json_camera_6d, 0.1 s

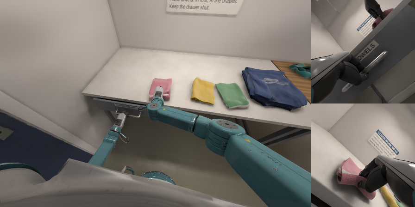R 23 -60 688, 13 4 99, 17 -99 2, 2, tips 9 32 124, 21 47 124, 3 51 128. L -208 85 767, 14 -19 97, -12 97 20, 0, tips 16 -43 122, 21 -52 124, 6 -48 123. Base. Head 12 52. Camera 1366, 0 -61 -79
{"right": {"position": [0.023, -0.060, 0.688], "rotation": [-0.978, -0.163, 0.131, 0.167, -0.986, 0.021], "gripper": 0.002, "thumb": [0.009, 0.032, 0.124], "index": [0.021, 0.047, 0.124], "middle": [0.003, 0.051, 0.128]}, "left": {"position": [-0.208, 0.085, 0.767], "rotation": [0.983, 0.144, -0.111, -0.119, 0.972, 0.202], "gripper": 0.000, "thumb": [0.016, -0.043, 0.122], "index": [0.021, -0.052, 0.124], "middle": [0.006, -0.048, 0.123]}, "base": [0.000, 0.000, 0.000], "head": [0.209, 0.909]}

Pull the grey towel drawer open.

{"right": {"position": [0.024, -0.060, 0.688], "rotation": [-0.978, -0.163, 0.130, 0.167, -0.986, 0.020], "gripper": 0.000, "thumb": [0.020, 0.069, 0.106], "index": [0.018, 0.023, 0.111], "middle": [0.006, 0.034, 0.118]}, "left": {"position": [-0.211, 0.096, 0.752], "rotation": [0.983, 0.145, -0.111, -0.119, 0.970, 0.211], "gripper": 0.000, "thumb": [0.020, -0.072, 0.106], "index": [0.019, -0.032, 0.114], "middle": [0.005, -0.040, 0.118]}, "base": [0.000, 0.000, 0.000], "head": [0.212, 0.908]}
